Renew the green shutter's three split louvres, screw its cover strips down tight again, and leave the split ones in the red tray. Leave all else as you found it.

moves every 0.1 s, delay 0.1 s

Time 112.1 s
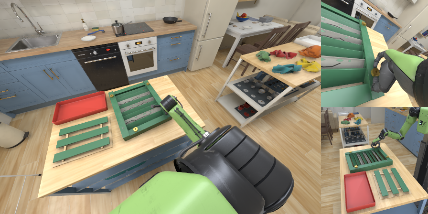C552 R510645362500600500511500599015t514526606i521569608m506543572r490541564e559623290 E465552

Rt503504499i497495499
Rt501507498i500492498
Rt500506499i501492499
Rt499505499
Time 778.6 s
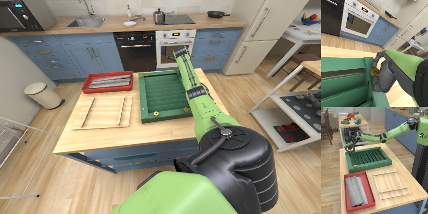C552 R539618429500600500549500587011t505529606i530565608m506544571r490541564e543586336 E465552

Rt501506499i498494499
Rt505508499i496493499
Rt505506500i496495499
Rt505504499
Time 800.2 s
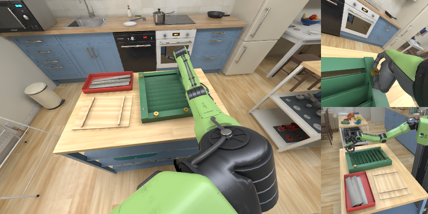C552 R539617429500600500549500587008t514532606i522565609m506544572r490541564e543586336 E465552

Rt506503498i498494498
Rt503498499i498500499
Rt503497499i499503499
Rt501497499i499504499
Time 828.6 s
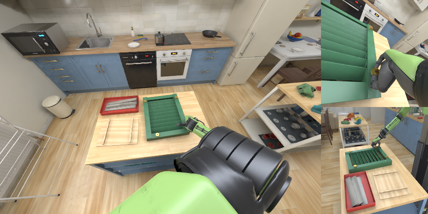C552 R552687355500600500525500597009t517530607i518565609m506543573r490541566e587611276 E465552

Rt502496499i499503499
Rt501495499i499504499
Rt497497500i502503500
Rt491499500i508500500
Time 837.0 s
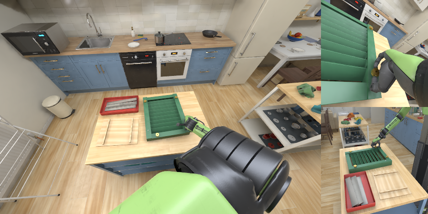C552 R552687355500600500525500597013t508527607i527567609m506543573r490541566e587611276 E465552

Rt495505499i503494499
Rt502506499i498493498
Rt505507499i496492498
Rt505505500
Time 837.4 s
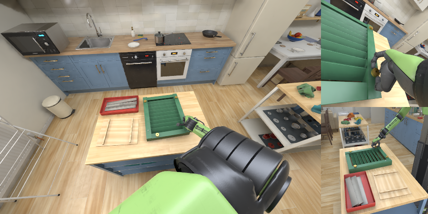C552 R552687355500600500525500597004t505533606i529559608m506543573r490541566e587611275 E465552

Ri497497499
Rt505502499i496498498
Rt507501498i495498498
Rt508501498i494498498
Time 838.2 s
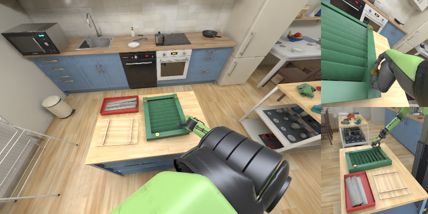C552 R552686355500600500525500597008t516531607i519565609m506543573r490541566e587611276 E465552

Rt503497499i499500499
Rt502496499i500503499
Rt501496499i500504499
Rt497497500i502503500
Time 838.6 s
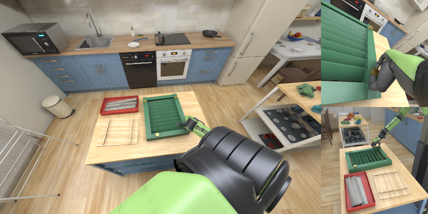C552 R552687355500600500525500597014t519527606i517567608m506543573r490541566e587611275 E465552

Rt491499500i508500500
Rt486502500i512497500
Rt487504500i511495500
Rt493505500i505494500
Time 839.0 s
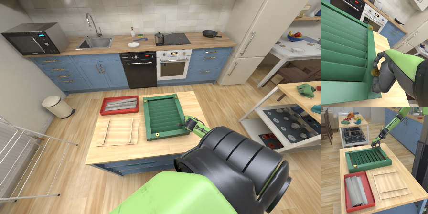C552 R552687355500600500525500597012t505527606i529566608m506543573r490541566e587611275 E465552

Rt500506499i500493499
Rt504507499i496493498
Rt505506499i496494498
Rt504504500i497496499
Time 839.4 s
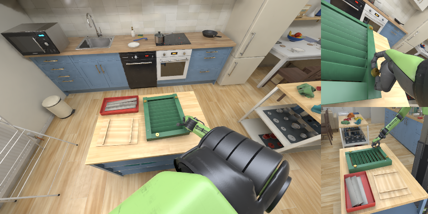C552 R552687355500600500525500597004t505533606i529560608m506543573r490541566e587611276 E465552

Rt505503499i497497499
Rt506502499i496498498
Rt507501498i494498498
Rt508500498i494498498
Rt509501498i494496498
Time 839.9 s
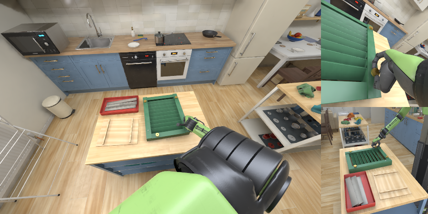C552 R552687355500600500525500597006t509533607i525563608m506543573r490541566e587611276 E465552

Rt508501498i495495498
Rt507502498
Rt504497499i498499499
Rt502497499i499502499
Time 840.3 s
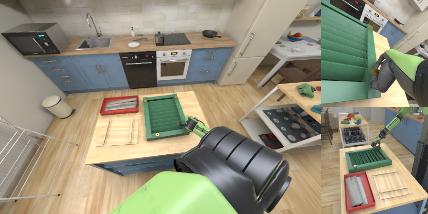C552 R552687355500600500525500597009t518530607i518565609m506543573r490541566e587611276 E465552

Rt501496499i499504499
Rt498497500i500504500
Rt493498500i505502500
Rt488501500i511498500
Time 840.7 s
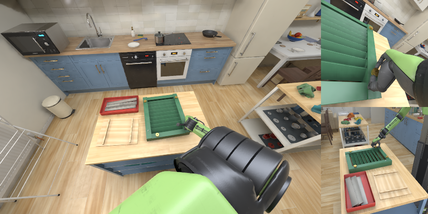C552 R552687355500600500525500597016t518526606i518569608m506543573r490541566e587611276 E465552

Rt486503500i513495500
Rt490505500i508494500
Rt497506500i502494500
Rt503507499i497493499
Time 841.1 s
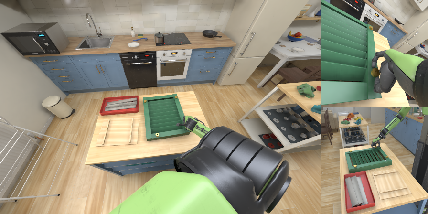C552 R552687355500600500525500597010t503529606i531563608m506543573r490541566e587611275 E465552

Rt505507499i496493498
Rt505504499
Rt505503499i497497498
Rt506502499i496498499
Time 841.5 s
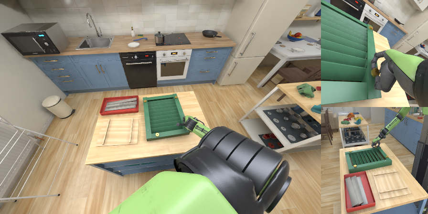C552 R552687355500600500525500597003t506533606i529559608m506543573r490541566e587611276 E465552

Rt507501499i495498499
Rt507501498i494498498
Rt508501498i494497498
Rt508501498i494496498
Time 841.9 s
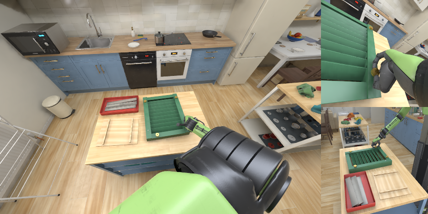C552 R552687355500600500525500597006t511532607i524563609m506543573r490541566e587611276 E465552

Rt508502498
hold
Rt503501498i500495498
Rt501498499i499500499
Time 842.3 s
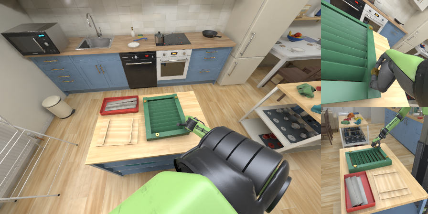C552 R552687355500600500525500597009t518530607i518565609m506543573r490541566e587611276 E465552

Rt501496499i499504499
Rt501496499
Rt500497500
Rt499499500
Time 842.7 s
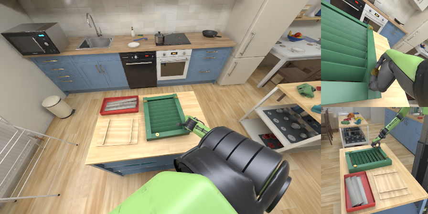C552 R552687355500600500525500597015t519526606i517568608m506543573r490541566e587611276 E465552

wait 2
Rt500499500i500501500
Rt499499501m500500501r500499500
hold
Rt500505500i501495500
hold
Ri500495500
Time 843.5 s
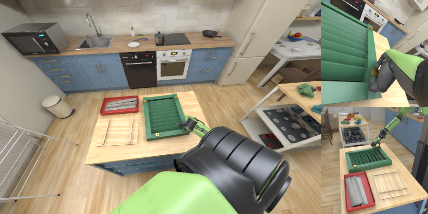C552 R552687355500600500525500597014t517527607i518567608m506543574r490540566e587611276 E465552

Rt500502500i500500499
Rt499499500i500498499
Rt500501499i501495498m500500497r500500497
hold
Rt500503499m500500497r500500497
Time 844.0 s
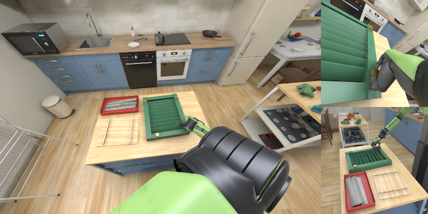C552 R552687355500600500525500597011t518528606i518564608m507543572r490540564e587611275 E465552

Ri501495499m500500497r500500497
Rm500500497
Rm500500497r500500497
Rm500500497r500501497
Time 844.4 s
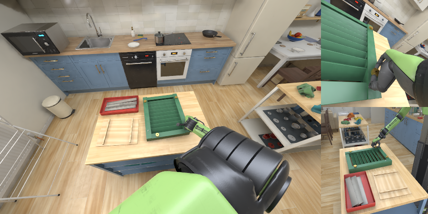C552 R552687355500600500525500597010t517529606i518564608m507543568r490540561e587611275 E465552

Rm500500497
hold
Rm500501498r500501499
hold
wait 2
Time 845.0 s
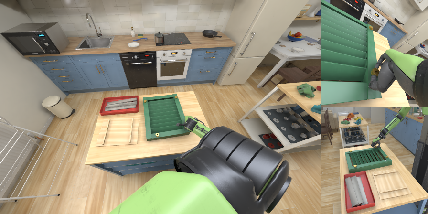C552 R552687355500600500525500597011t517529606i518565608m507544565r490542558e587611275 E465552

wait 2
Rt500503499i500497499m500500501r500500501
Rt500499500i500503500m500500502r500500502
Rt500497500i501505500m500500503r500499503
Rt496498500i504504500m500500503
Rt491500500i509500500r500500502
Rt487502500i511496500m500500502r500500502
Rt489503500i509495500
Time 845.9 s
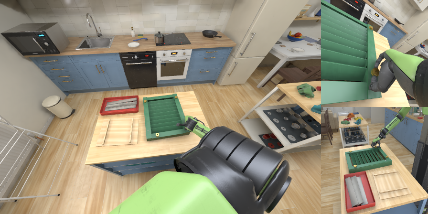C552 R552687355500600500525500597014t511527606i525568608m506544568r490541561e587611275 E465552

Rt495504500i504495500m500500502
Rt501506499i499494499r500500501
Rt505508499i496492498
Rt506506499
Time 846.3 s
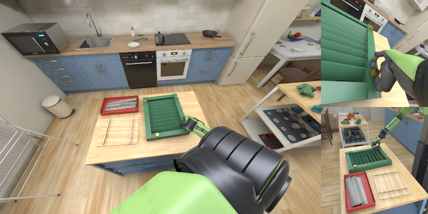C552 R552687355500600500525500597005t505533606i530561608m506544570r490541563e587611275 E465552

Rt505504499i497496499m500500501r500500501
Rt505503499i496497499
Rt506502498i495498498
Rt507502498i494498498
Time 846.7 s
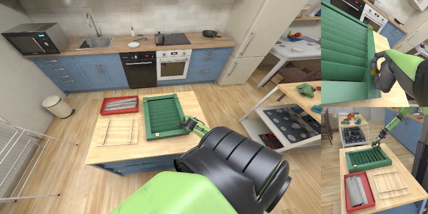C552 R552687355500600500525500597004t507533607i527561609m506544571r490541564e587611276 E465552

Rt508502498i494498498
Rt508502498i494496498
Rt508502498i495495498
Rt507503497
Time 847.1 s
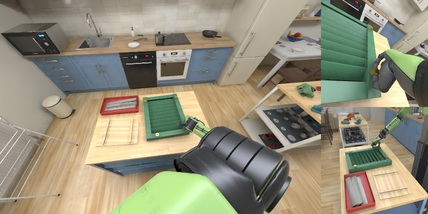C552 R552686355500600500525500597008t514531607i520565609m506544571r490541564e588611276 E465552

Rt504498499i499500499
Rt502497499i499503499
Rt501497499i499504499
Rt498498500i501503500
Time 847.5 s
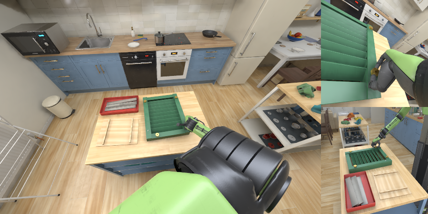C552 R552687355500600500525500597013t519528606i517567608m506544571r490541564e587611276 E465552

Rt493499500i507501500
Rt487501500i512498500
Rt486503500i512495500
Rt492504500i507495500
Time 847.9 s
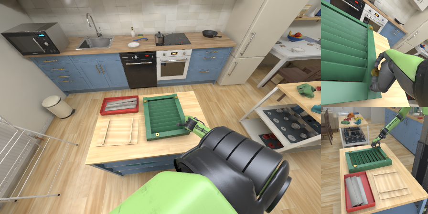C552 R552687355500600500525500597014t509527606i527568608m506544571r490541564e587611276 E465552

Rt499506499i501494499
Rt504508499i497493498
Rt505507499i496493498
Rt505504499
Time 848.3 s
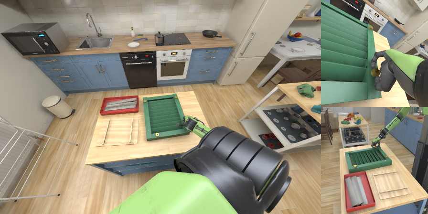C552 R552687355500600500525500597004t505533606i529560607m506544571r490541564e587611275 E465552

Rt505503499i496497499
Rt506502499i495497499
Rt507502498i495498498
Rt508502498i494497498
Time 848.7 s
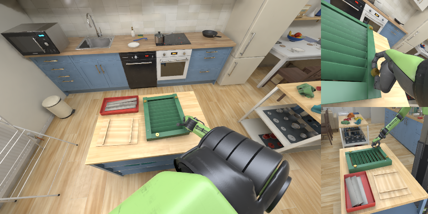C552 R552686355500600500525500597006t508533607i527562609m506544571r490541564e587611276 E465552

Rt508502498i494497498
Rt508502498i494496498
Rt507503498
hold
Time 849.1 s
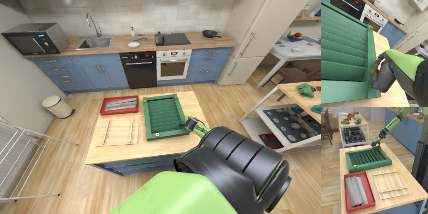C552 R552687355500600500525500597009t515531607i519565609m506544571r490541564e588611276 E465552

Rt503498499i499501500
Rt502497499i499504500
Rt501497499
Rt495498500i505502500
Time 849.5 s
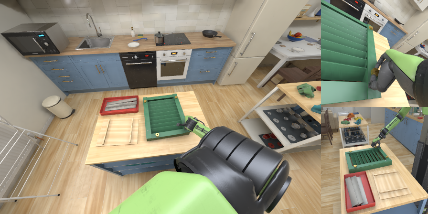C552 R552687355500600500525500597013t519528606i517567609m506544571r490541564e587611275 E465552

Rt489500500i510499499
Rt485502500i513496499
Rt489504500i509495500
Rt496505500i503494500
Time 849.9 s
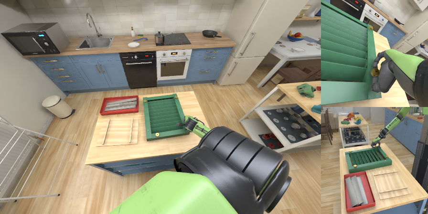C552 R552687355500600500525500597013t506528606i529566608m506544571r490541564e587611275 E465552

Rt502507499i498493499
Rt505508499i496493498
Rt505505499
Rt505504499i497497499
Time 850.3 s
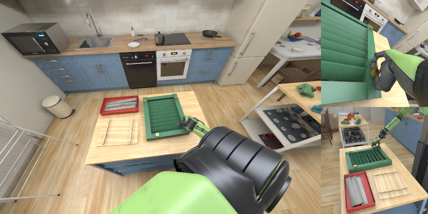C552 R552687355500600500525500597004t505534606i529560608m506544571r490541564e587611276 E465552

Rt506503499i496497499
Rt506502498i495498498
Rt507502498i494498498
Rt508502498i494497498
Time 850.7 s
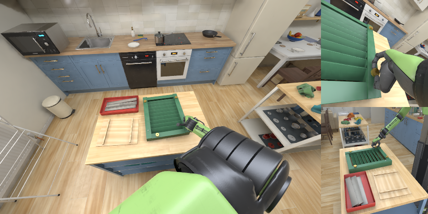C552 R552687355500600500525500597006t509533607i526562609m506544571r490541564e587611276 E465552

Rt508502498i494496498
Rt508502498
hold
Rt504498499i499500499
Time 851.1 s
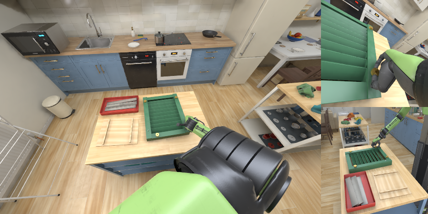C552 R552687355500600500525500597009t516531607i519565609m506544571r490541564e587611276 E465552

Rt503497499i499503499
Rt502497499i499504499
Rt497498500i502503500
Rt491500500i508501500
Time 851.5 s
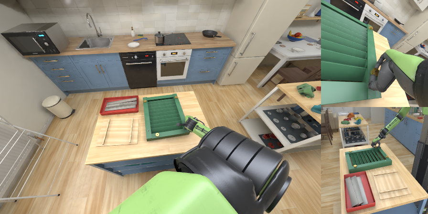C552 R552687355500600500525500597014t520527606i517568608m506544571r490541564e587611276 E465552

Rt486502500i512497500
Rt487503500i511495500
Rt493504500i506494500
Rt500506499i500494499
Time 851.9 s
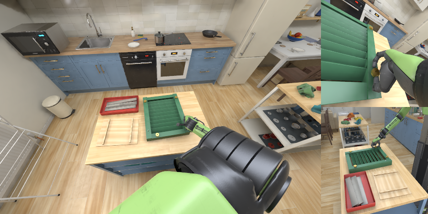C552 R552687355500600500525500597011t505529607i530565608m506544571r490541564e587611276 E465552

Rt504508499i496493499
Rt505506499
Rt505504499i497496499
Rt505503499i496497498
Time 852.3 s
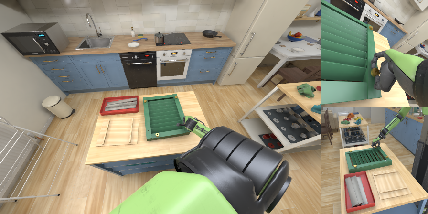C552 R552687355500600500525500597004t506534607i529560608m506544571r490541564e587611276 E465552

Rt506502499i495497498
Rt507502498i495498498
Rt508502498i495498498
Rt508502498i494497498
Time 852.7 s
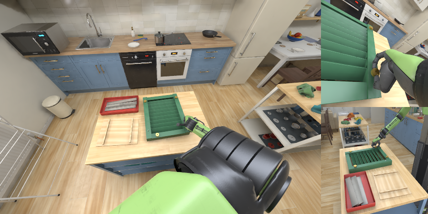C552 R552687355500600500525500597006t510533607i525563609m506544571r490541564e587611276 E465552

Rt508502498i494496498
Rt507503497
Rt504498499i498499499
Rt502498499i499502499
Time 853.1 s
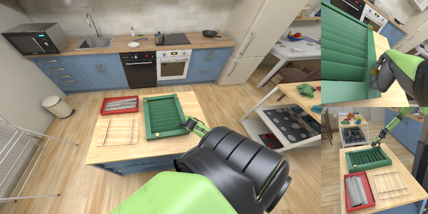C552 R552687355500600500525500597010t518530607i517565609m506544571r490541564e587611276 E465552

Rt502497499i500504499
Rt499497500i501504500
Rt494499500i506502500
Rt488501500i511498500
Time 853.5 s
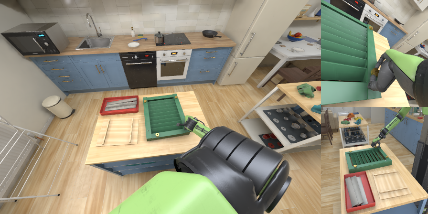C552 R552687355500600500525500597015t518527607i518569608m506544571r490541564e587611276 E465552

Rt486503500i513495500
Rt490504500i508495500
Rt497505500i502494500
Rt503507499i497493499
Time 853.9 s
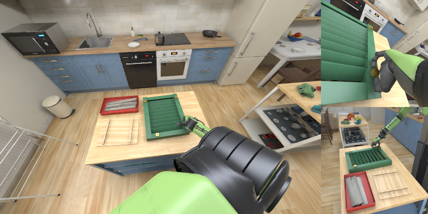C552 R552687355500600500525500597010t504530607i531564608m506544571r490541564e587611275 E465552

Rt505508498i495492498
Rt505505499i496495498
Rt505503499i497497499
Rt506503499i496497498
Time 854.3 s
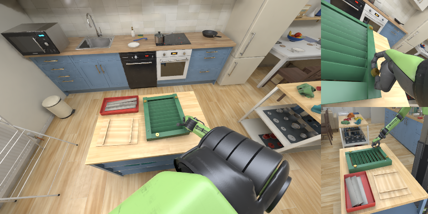C552 R552687355500600500525500597004t506534607i529560608m506544571r490541564e587611276 E465552

Rt507502498i495498498
Rt508502498i494498498
Rt509502498i494497498
Rt508502497i494496497
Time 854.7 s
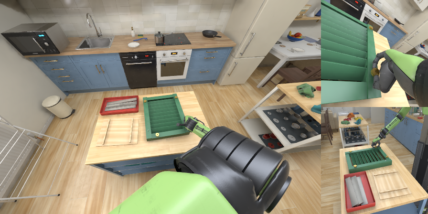C552 R552687355500600500525500597007t511532607i524564609m506544571r490541564e587611276 E465552

Rt507503497
Rt505503497
Rt503498499i499500500
Rt502497499i499504500
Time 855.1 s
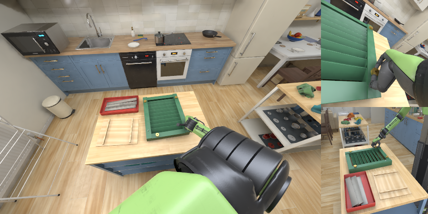C552 R552687355500600500525500597010t518530607i518565608m506544571r490541564e587611276 E465552

Rt501497500
Rt496498500i503503500
Rt490500500i509499500
Rt486502500i513496500
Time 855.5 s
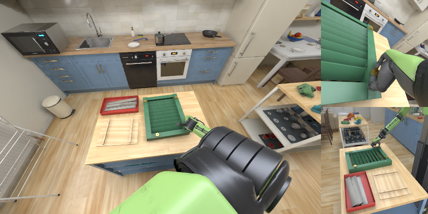C552 R552687355500600500525500597015t517527607i519569609m506544571r490541564e587611276 E465552

Rt488503500i511495500
Rt494505499i504495499
Rt501507499i499493498
Rt505508499i496492498
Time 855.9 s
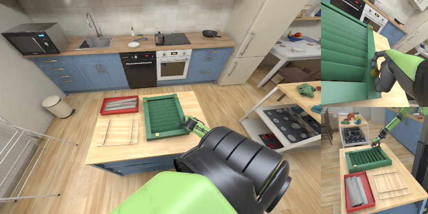C552 R552687355500600500525500597008t504531606i531563608m506544571r490541564e587611275 E465552

Rt505505500i496494499
Rt505504499
Rt506503499i496497499
Rt507502498i495498498
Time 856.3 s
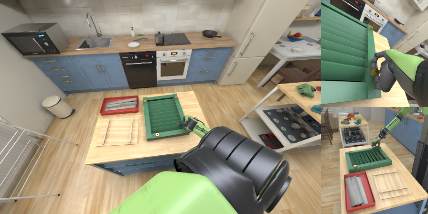C552 R552686355500600500525500597004t506533607i529560608m506544571r490541564e587611276 E465552

Rt508502498i495498498
Rt508502498i494497498
Rt508502497i494496497
Rt507502497i494495497
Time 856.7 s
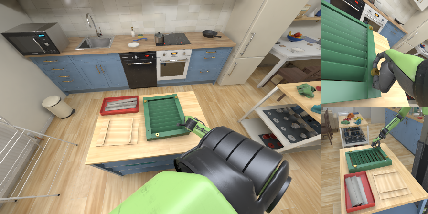C552 R552686355500600500525500597008t512532607i523565609m506544571r490541564e587611276 E465552

Rt507503497
Rt504498500i498499500
Rt503497499i500502500
Rt501497499i499504500
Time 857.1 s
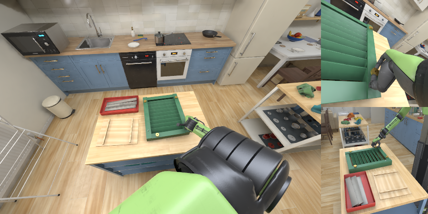C552 R552687355500600500525500597011t519529607i517565609m506544571r490541564e587611276 E465552

Rt498498499i502503499
Rt492499500i507501500
Rt487501501i512498500
Rt486503500i512495500
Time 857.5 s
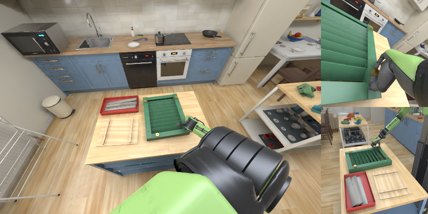C552 R552687355500600500525500597015t514527606i522569608m506544571r490541564e587611276 E465552

Rt492504500i507495500
Rt499506499i501494499
Rt504507499i497493498
Rt505507499i496493498
